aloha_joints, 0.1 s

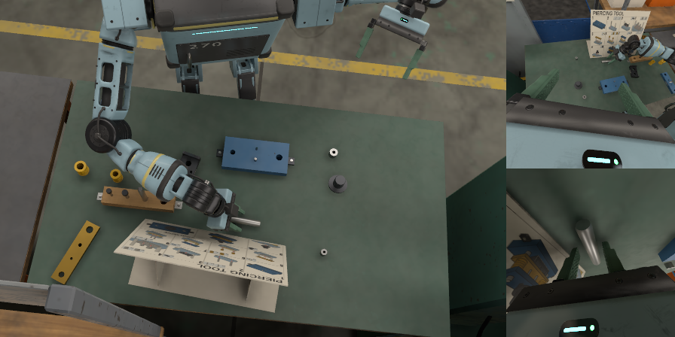R joints 76 21 -64 80 -111 66 158, 568 -22 878, 18 49 -85, -94 34 0, 43. L joints 34 86 40 125 -64 84 6, 347 348 1309, 64 -46 -62, -62 -78 -6, 110. Torso joints 466. Base. Camera 931 -120 2349, -33 11 -94, 16 99 5
[0.592, 1.505, 0.697, 2.187, -1.125, 1.466, 0.100, 1.00, 1.319, 0.368, -1.126, 1.403, -1.940, 1.148, 2.766, 0.39, 0.466, 0.000, 0.000, 0.000]

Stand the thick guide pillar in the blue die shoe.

[0.592, 1.505, 0.696, 2.187, -1.125, 1.466, 0.100, 1.00, 1.319, 0.368, -1.125, 1.403, -1.940, 1.148, 2.765, 0.05, 0.466, 0.000, 0.000, 0.000]
